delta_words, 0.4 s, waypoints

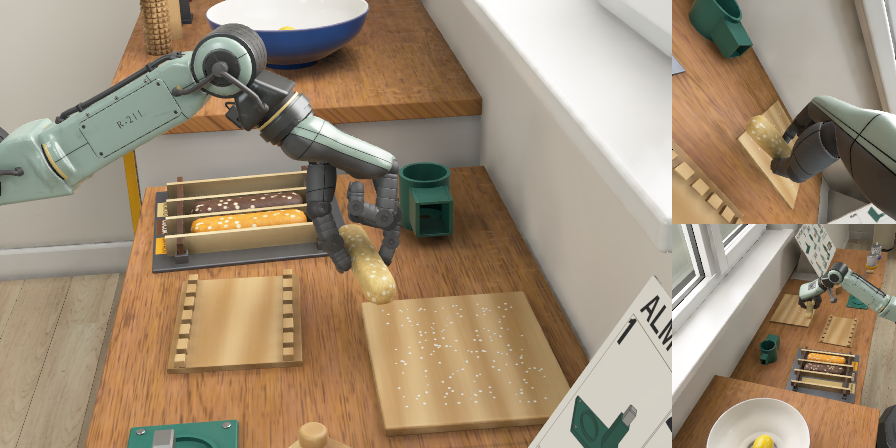R 10 532 1021, 9 93 -37, 97 0 23, 15, tips 20 33 149, 20 81 150, 9 54 76, -14 51 67. Camera 1433, -2 44 90, 100 4 0

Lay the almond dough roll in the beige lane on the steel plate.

R left 55 up 1 away 111 ccw 26 close 14t500509498i501492498m500500500r500499501
